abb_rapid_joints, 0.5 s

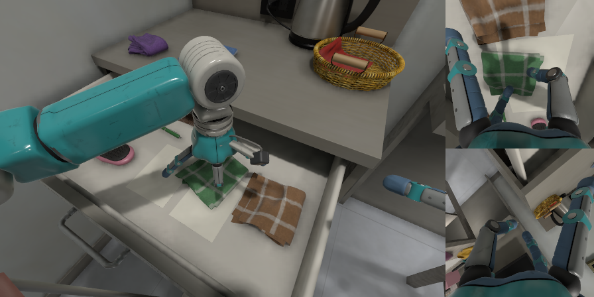R joints 40 44 -83 142 -11 -93 85, 345 -130 238, 77 18 -61, 59 15 79, 16, tips 0 -15 123, 96 0 109, 0 15 123, -96 0 108. L joints 11 14 -30 102 17 -102 75, 347 182 61, 1 0 -100, -77 -64 -1, 36, tips 0 25 123, 96 0 109, 0 -25 123, -96 0 108. Torso joints 451. Base. Head 31 49. Camera 143 41 412, 56 34 -75, 52 -85 0
T_ROB_R: MoveAbsJ [39.9,43.8,-82.9,141.9,-10.5,-92.7,84.5], vmax, fine, tool0;
T_ROB_R: g_MoveTo 16.5;
T_ROB_R: Set_thumb [0.0,-14.9,123.3];
T_ROB_R: Set_index [95.5,0.0,109.2];
T_ROB_R: Set_middle [0.0,14.9,123.3];
T_ROB_R: Set_ring [-96.5,0.0,108.3];
T_ROB_L: MoveAbsJ [11.2,14.4,-30.1,101.6,17.5,-101.7,75.4], vmax, fine, tool0;
T_ROB_L: g_MoveTo 35.9;
T_ROB_L: Set_thumb [0.0,24.6,122.8];
T_ROB_L: Set_index [95.6,0.0,109.2];
T_ROB_L: Set_middle [0.0,-24.7,123.2];
T_ROB_L: Set_ring [-96.0,0.0,108.3];
Set_torso [451.4];
Set_base [0.0,0.0,0.0];
Set_head [31.4,48.6];

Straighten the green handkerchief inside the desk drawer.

T_ROB_R: g_MoveTo 16.4;
T_ROB_R: Set_thumb [0.0,-15.3,123.1];
T_ROB_R: Set_index [96.7,0.0,108.6];
T_ROB_R: Set_middle [0.0,14.9,122.6];
T_ROB_R: Set_ring [-96.6,0.0,108.7];
T_ROB_L: MoveAbsJ [12.8,19.7,-34.5,100.7,22.9,-97.8,59.3], vmax, fine, tool0;
T_ROB_L: g_MoveTo 36.0;
T_ROB_L: Set_thumb [0.0,24.7,122.8];
T_ROB_L: Set_index [96.1,0.0,108.9];
T_ROB_L: Set_middle [0.0,-24.8,123.2];
T_ROB_L: Set_ring [-96.1,0.0,108.2];
Set_base [0.1,0.0,0.0];
Set_head [31.3,48.5];
